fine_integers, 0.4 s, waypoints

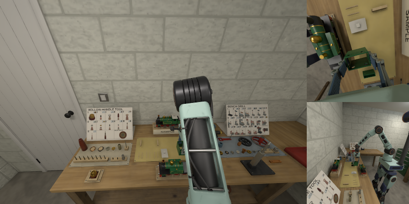R 503 -88 116, 2 -1 -100, 100 3 2, 71. Base. Camera 10 132 761, 88 -3 -48, -3 -100 0
50262,-8798,11620,21717,22445,126,7062,0,0,0

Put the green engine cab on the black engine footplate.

44683,-9237,16750,21908,22377,-2,5979,13,13,0
